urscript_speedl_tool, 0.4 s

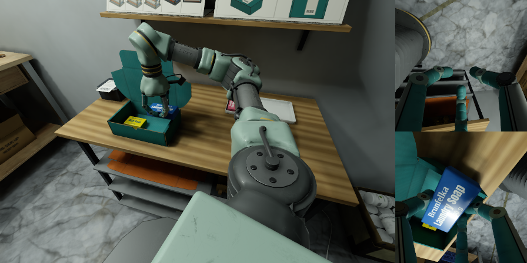R -137 375 501, 0 100 -1, -28 -1 -96, 40, tips 0 -57 146, 10 9 143, -11 9 144. L -474 351 -77, -15 98 9, -93 -11 -34, 34, tips 0 25 146, 21 -13 147, -21 -12 146. Base. Head -60 43. Camera 501, 0 68 73, 100 0 0

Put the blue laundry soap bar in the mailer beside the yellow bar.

speedl(in_tool([-0.048, -0.004, 0.000, 0.00, 0.00, 0.00]), a=5) # right
rq_move(209) # right
set_thumb([0.000, 0.000, 0.000]) # right
set_index([0.000, 0.000, 0.000]) # right
set_middle([0.000, 0.000, 0.000]) # right
speedl(in_tool([0.001, 0.000, 0.000, 0.00, 0.00, 0.00]), a=5) # left
rq_move(195) # left
set_thumb([0.000, 0.000, 0.000]) # left
set_index([0.000, 0.000, 0.000]) # left
set_middle([0.000, 0.000, 0.000]) # left
set_base([0.000, 0.000, 0.000])
set_head([0.00, 0.00])
